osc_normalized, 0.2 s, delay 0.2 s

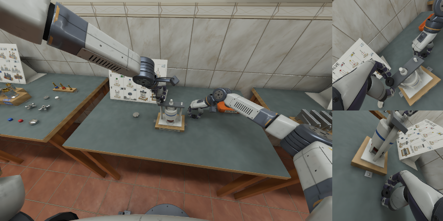R 622 -147 15, 0 -1 -100, 41 91 0, 22, tips 15 26 124, 23 63 125, 6 63 125, -10 42 57, -22 41 52. L 572 58 180, 0 0 -100, -97 24 0, 34, tips 15 -22 125, 24 -71 125, 6 -71 125, -10 -40 66, -21 -39 60. Base. Head 3 45. Camera 131 5 541, 71 4 -70, 6 -100 0

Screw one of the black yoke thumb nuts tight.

[0.000, 0.000, 0.000, 0.000, 0.000, 0.000, 0.85, 0.000, 0.000, 0.000, 0.000, 0.000, 0.000, 0.000, 0.000, 0.000, 0.000, 0.000, 0.000, 0.000, 0.000, 0.000, -0.002, 0.004, -0.002, -0.003, 0.000, 0.661, 0.29, 0.000, 0.000, 0.000, 0.000, 0.000, 0.000, 0.000, 0.000, 0.000, 0.000, 0.000, 0.000, 0.000, 0.000, 0.000, 0.000, 0.000, 0.000, 0.000, 0.000]
